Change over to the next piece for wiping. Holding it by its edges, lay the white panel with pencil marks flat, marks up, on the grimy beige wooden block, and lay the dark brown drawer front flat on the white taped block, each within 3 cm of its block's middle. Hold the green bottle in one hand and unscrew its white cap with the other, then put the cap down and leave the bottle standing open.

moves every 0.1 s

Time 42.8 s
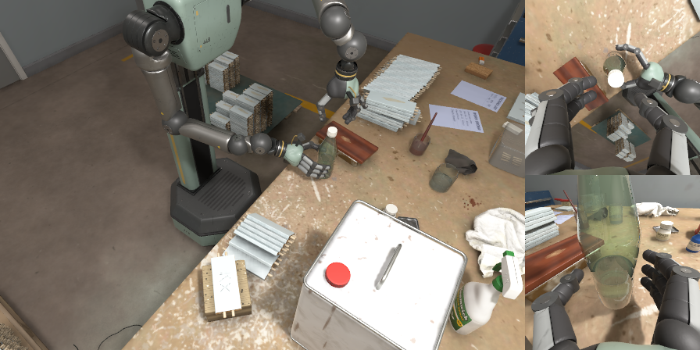C549 R559717456596525493492500400087t500447645i523551647m500552647r477551647e420709495 L561671459499600500401499486054t500541645i523469647m500469647r477398629e538586531

Lt500494500i500501500m500501500
Lt500492499i500507499m500508499r500502502
Rt500502500i500499500m500499500r500499500 Lt500499500i500501500m500501500r500499500
R500500501t500505500i500495500m500495500r500495500 Lt500497500i500499500
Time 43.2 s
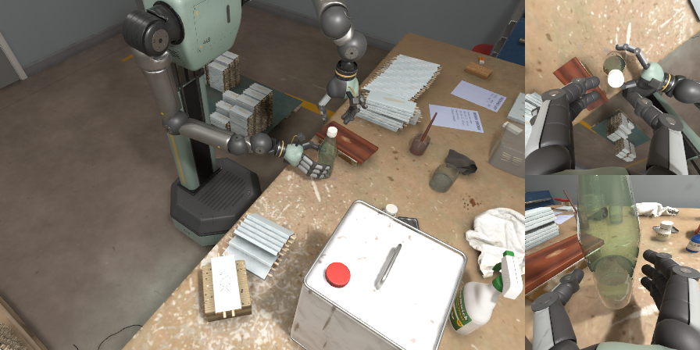C549 R559717456596525493492500400087t500447645i523552647m500551647r477552647e420709495 L561671459499600500401499486042t500533645i523473646m500474646r477398629e538586531

Rt500509500i500492500m500492500r500492500 Lt500498500
R500500500500500501500t500511500i500490500m500489500r500490500 Lm500498500
Ri500489500m500489500r500489500 L499500502
Rt500506500i500489500m500488500r500489500 L497507501
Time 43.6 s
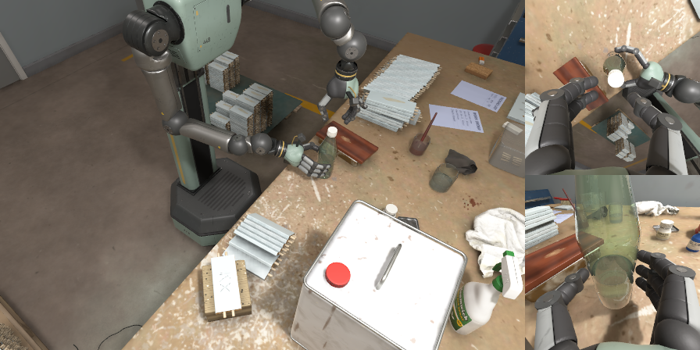C549 R559718456596526493492500400069t500455645i523543647m500542647r477543647e420709495 L561671459499600500401499486043t500532645i523471646m500471647r477398630e538586531

Rt500505500i500488500m500488500r500488500 L496515500500500499500t500499500
Rt500506500i500488500m500501500r500488500 L496519500
Rt500504500i500499500m500499500r500499500 L497519501
Rt500518497i500495498m500493498r500495498 L498516502
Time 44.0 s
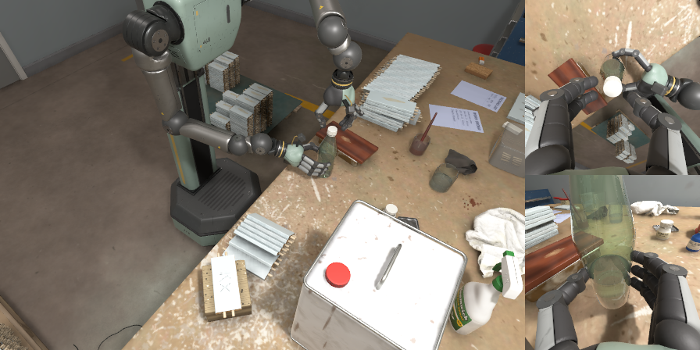C549 R559718456596526493492500400061t500457645i523534647m500536647r477533647e420709495 L560678459500600500401500486043t500531645i523471646m500471646r477399630e540590530

Rt500530493i500488497m500485497r500489497 L499511501500500500500
Rt500534490i500483496m500483496r500484496
Rt500533490i500481496m500481496r500481496 L499501501
Ri500480496m500480496r500480496
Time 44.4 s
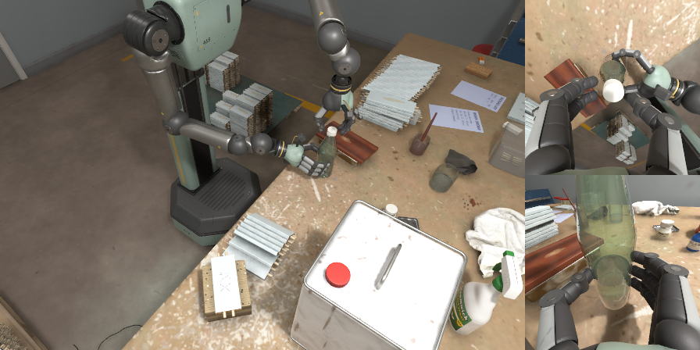C549 R559718456596526493492500400051t500464644i523534646m500533646r477533646e420709495 L560682458500600500401500486043t500531645i523471646m500471646r477399630e540592530

hold
hold
hold
L499499502t500497500i500503500m500503500r500499499
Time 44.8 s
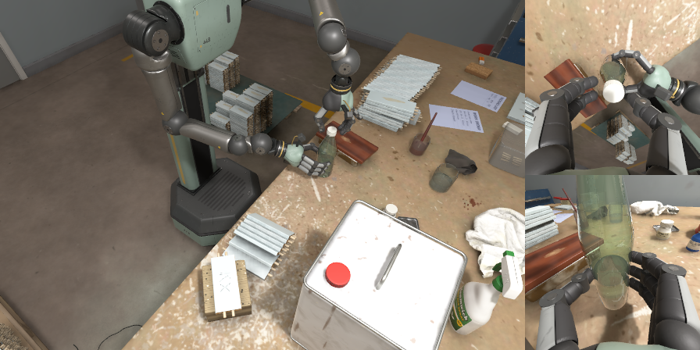C549 R559718456596526493492500400047t500466644i523531646m500530646r477530646e420709495 L560682458500600500401500486043t500531645i523471646m500471646r477399630e540592530

L499500503t500495500i500505500m500505500
Lt500495500
Lt500495500i500505500m500505500
Lt500495500i500505500m500505500
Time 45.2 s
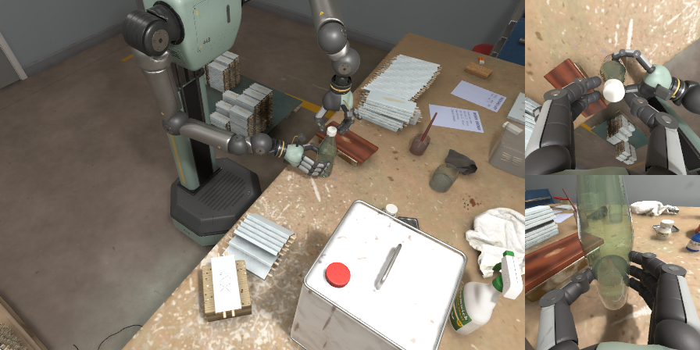C549 R559718456596526493492500400047t500466644i523531646m500530646r477530646e420709495 L560682459500600500401500486033t500527645i523476646m500475646r477399631e541592530

Lt500495500m500505500
Lt500495500i500504500m500505500
Lt500495500i500504500m500505500
Lt500495500i500504500m500505500
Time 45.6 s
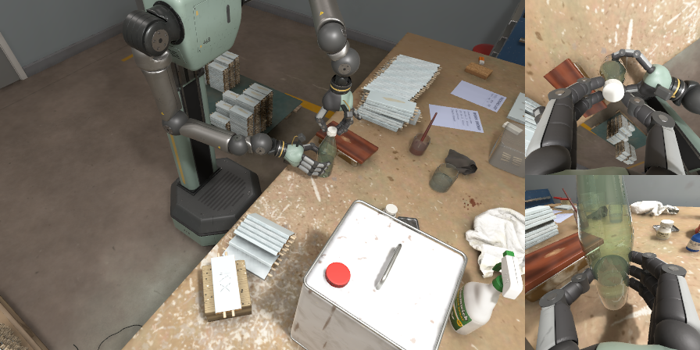C549 R559718456596526493492500400047t500466644i523531646m500530646r477530646e420709495 L560682459500600500401500486023t500522645i523481646m500481647r477399631e541592530

Lt500500499i500504500m500499500
Lt500499499i500500501m500501499
Lt500486495i500509497m500511496r500500499
Lt500476490i500516493m500519493r500503503
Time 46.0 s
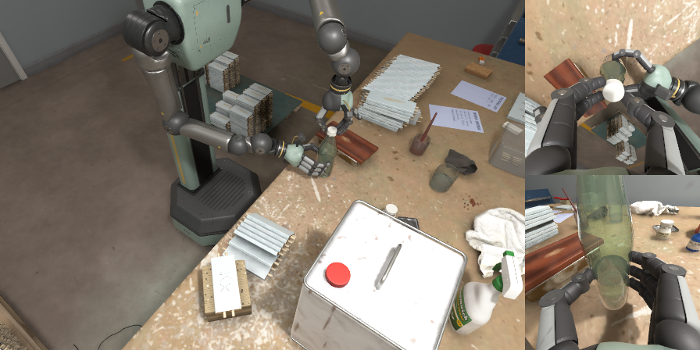C549 R559718456596526493492500400047t500466644i523531646m500530646r477530646e420709495 L560682459500600500401500486021t500521645i523482647m500482646r477400631e541592530

Lt500478491m500517494r500506505
Lt500477489i500517493m500518493r500506505
Lr500507505
hold
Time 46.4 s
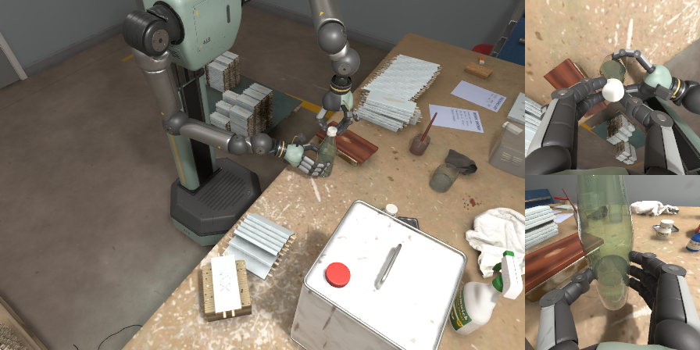C549 R559718456596526493492500400047t500466644i523531646m500530646r477530646e420709495 L560682459500600500401500486017t500518644i523483646m500483646r477407637e541592530

Lr500504503
Lt500478490r500504503
hold
Lr500501500
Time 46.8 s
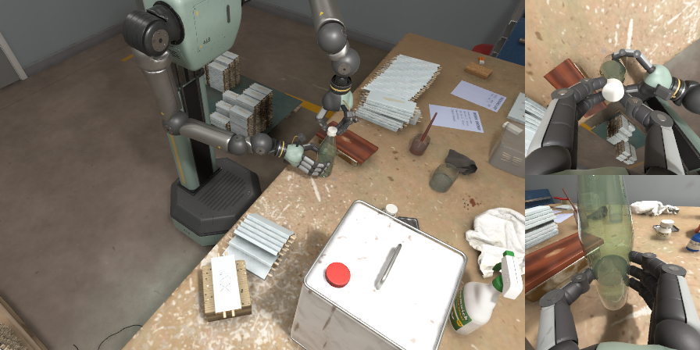C549 R559718456596527493492500400047t500466644i523531646m500530646r477530646e420709495 L560682459500600500401500486017t500518644i523483646m500483646r477411640e541592530

hold
hold
hold
L499498501
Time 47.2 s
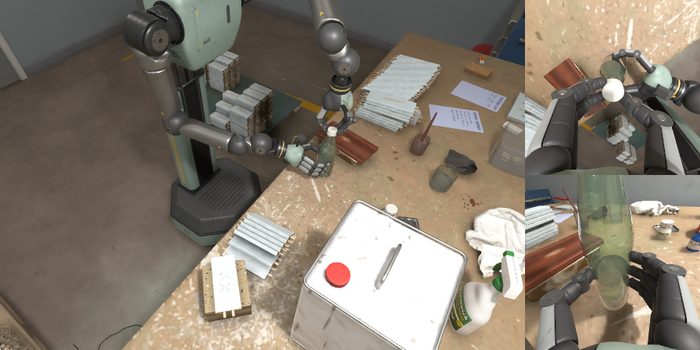C549 R559718456596527493492500400047t500466644i523531646m500530646r477530646e420709495 L560682459500600500401500486017t500518644i523483646m500483646r477416643e541592530

hold
hold
L499498501500496500500
L499498501500492500500
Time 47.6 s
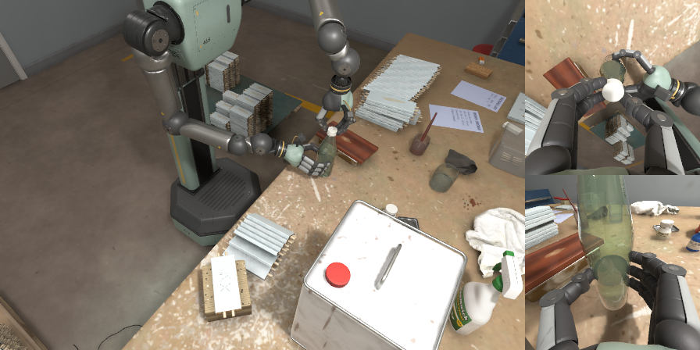C549 R559718456596526493492500400047t500466644i523531646m500530646r477530646e420709495 L560682459500600500401500484017t500518644i523483646m500483646r477416643e541592530

L498498501499488500500
L497498501499485500500t500475488i500520491m500521492
L498498501500483500500t500472486i500523490m500523490
L498498501500481500500t500470483i500525488m500526488
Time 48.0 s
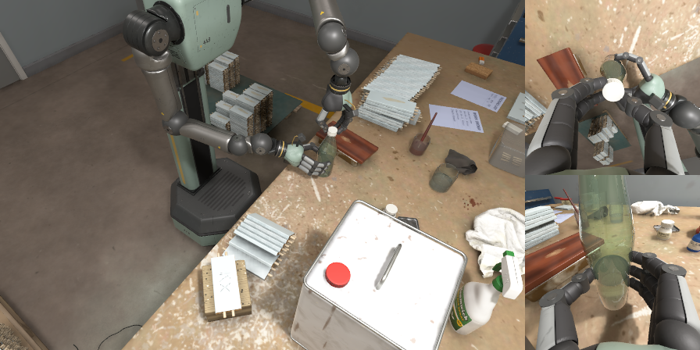C549 R559718456596526493493500400047t500466643i523531647m500531646r477530646e420709495 L559682458500600500408501461016t500517644i523484646m500484646r477416643e541593530

L497499500500480500500e498502498
L497498500500480500500m500524489
L497498500499481500500t500471484e498500498
Rt500526493i500481495m500482495r500482495 L498498501499482501500
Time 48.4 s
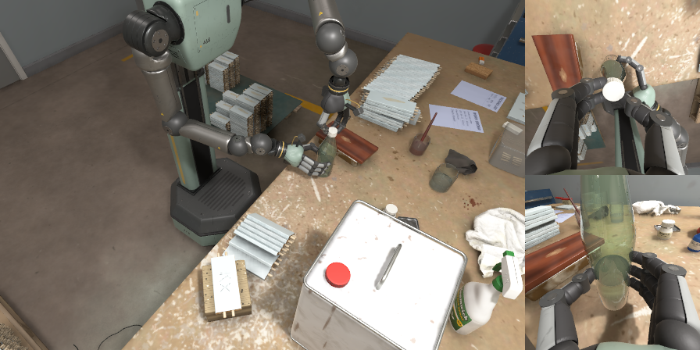C549 R559718456596527494494500400047t500467643i523532647m500531647r477531647e420709494 L558682458501600500423500437014t500517644i523484646m500485646r477416643e541593530

L498498501500485501500
R500499501 L499498501500489500500
L498498501500494500500
hold
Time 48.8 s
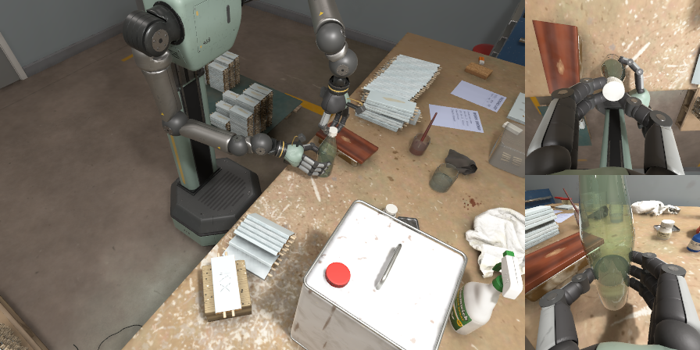C549 R559718456596527493493500400047t500466643i523531647m500531646r477530647e420709495 L558682458500600500431501427014t500517644i523484646m500485646r477416643e541594529

hold
hold
hold
L499498500499489500500e498499498
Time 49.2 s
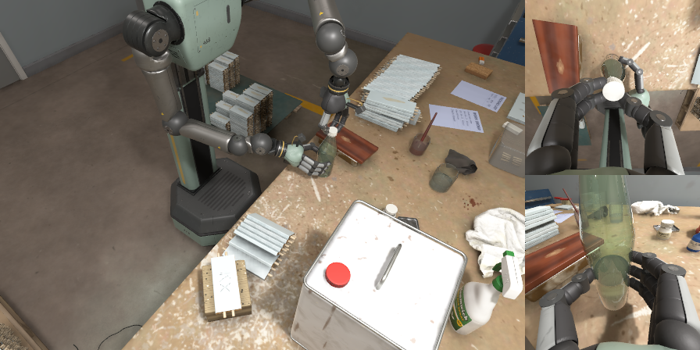C549 R559718456596527493493500400047t500466643i523531647m500531646r477530646e420709495 L558682458500600500433501426014t500517644i523484646m500485646r477416643e541594529

L498498499499478500500i500526487
L497498499499467500500e497501496
L497498498500459501500
L497498496499453501500e494504492
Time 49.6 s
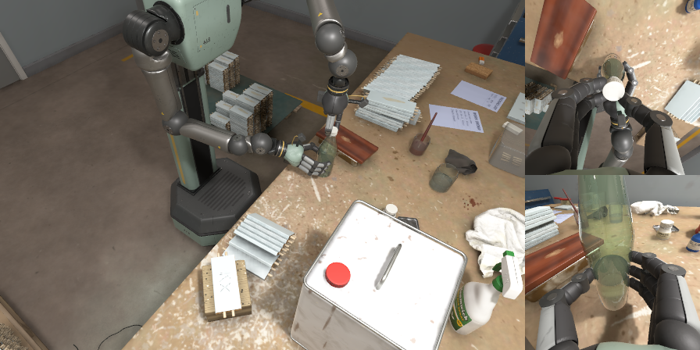C549 R559718456596527493492500400047t500466644i523531647m500531646r477530646e420709495 L557682456500600500480500402014t500517644i523484646m500485646r477416643e540595528

L498498495499448500500e493502493
L500497496499447500500e494503493
L500498496499446500500e493503492
L502498496499446500500e493504492
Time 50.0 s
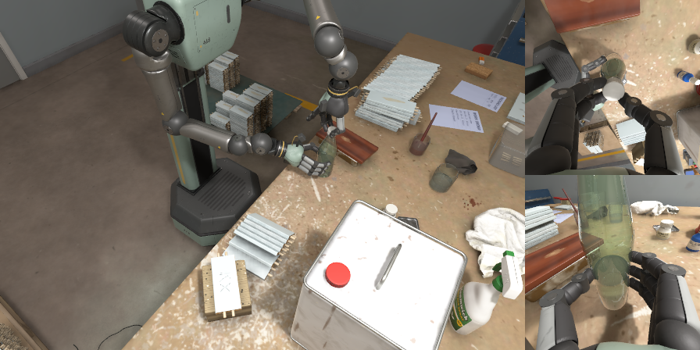C549 R559718456596526493492500400047t500466644i523531647m500530646r477530646e420709495 L557682454500600501557500418014t500517644i523484646m500485646r477416643e537595525

L503497497499447500500e495506493
L504498498499447500500e495505494
L505498499499446499500e495503495
L505497500499447499500e497504496
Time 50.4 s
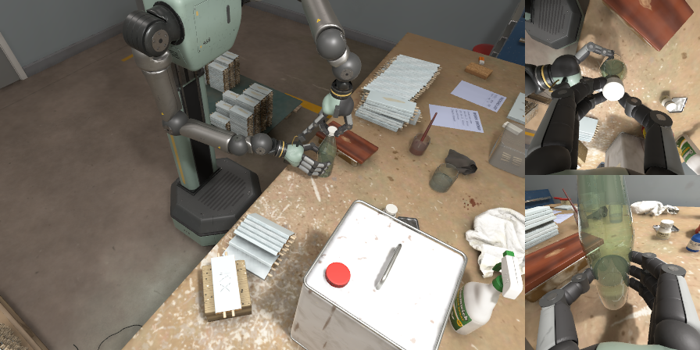C549 R559718456596526493492500400047t500466644i523531647m500530646r477530646e420709495 L559681453500600501599500485014t500517644i523484646m500485646r477416643e535597523

L505497501499446500500e498504497
L505498502499447500500e499503498
L505498503499446499500e500501499
L504496504499447499500e501501500
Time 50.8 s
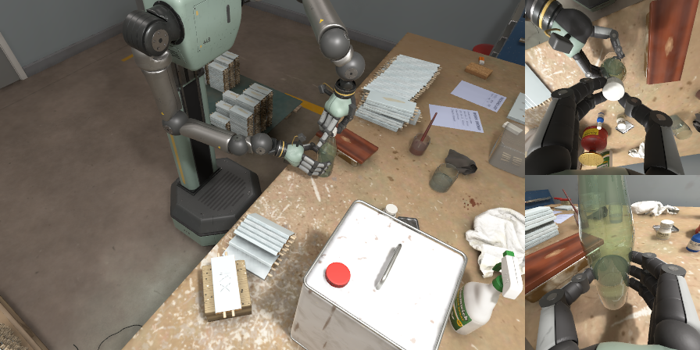C549 R559717456596526493492501400047t500466644i523531647m500530646r477530646e420709495 L562681453500600500579500561013t500517644i523484646m500486646r477416643e535597523

L503497506500446500500e501501501
L502497507500447500500e503500503
L502497507500445500500e504499504
R499500502499500500500 L501497507500446500500e504500504
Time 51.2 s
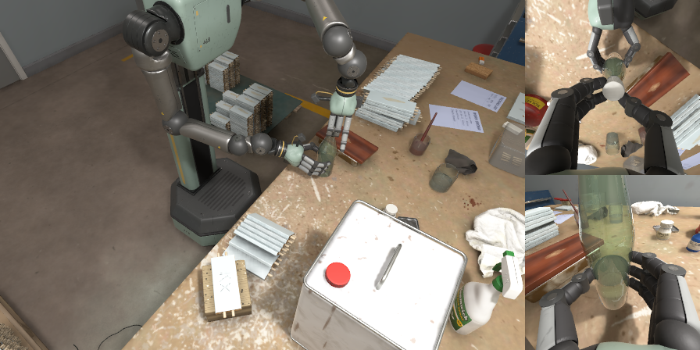C549 R559717456596526493492501400047t500466644i523531647m500530646r477530646e420709495 L563681455500600500511500599013t500517644i523484646m500486646r477416643e537597525

L499497507500447500500e504498505
L498497507500445500500e505497507
L497497507500447500500e504497505
L497497506500456500500e503499504
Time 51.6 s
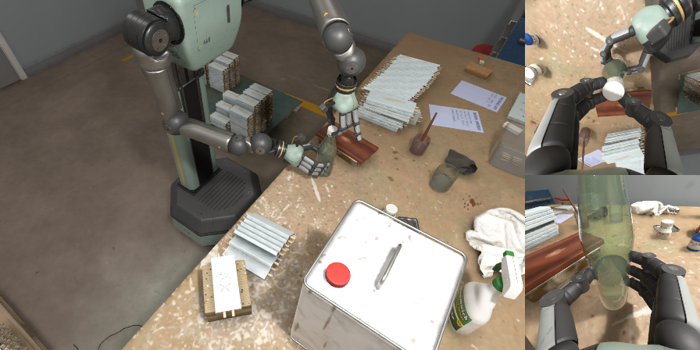C549 R559718456596526493492501400047t500466644i523531647m500530646r477530646e420709495 L563680457500600500444500583013t500517644i523484646m500486646r477416643e540595528

L497498505500468500500t500472485i500527486m500522490e503503502
L497497503500478500500e501504500
L498497502500486500500
hold
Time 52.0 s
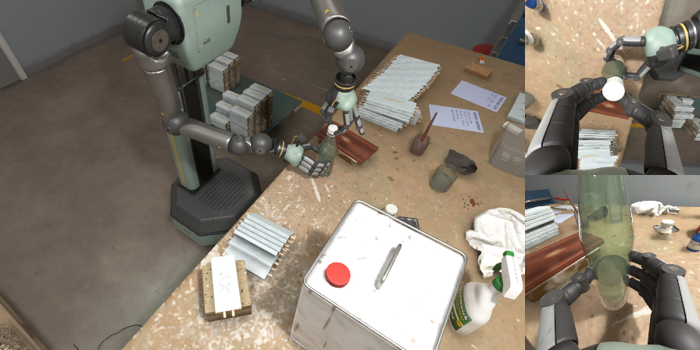C549 R559718456596526493492500400047t500465644i523531647m500530646r477530646e420709495 L562679458500600500417500556014t500517644i523484646m500486646r477416643e541595529

L499499502500498500500
hold
hold
L499495502
